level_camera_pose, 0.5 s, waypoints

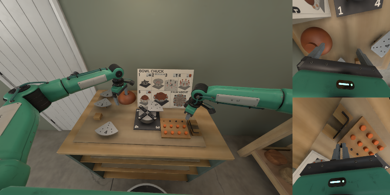R 271 516 389, 0 100 1, -66 0 -75, 8. L -174 470 520, 0 100 0, -37 0 -93, 107. Base. Camera 604, 0 66 75, 100 0 0
R568629347500600501434500425008 L456618380500600500463500407107 B500500500

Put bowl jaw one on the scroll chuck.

R568629347500600501434500425000 L411621391500600499496499400110
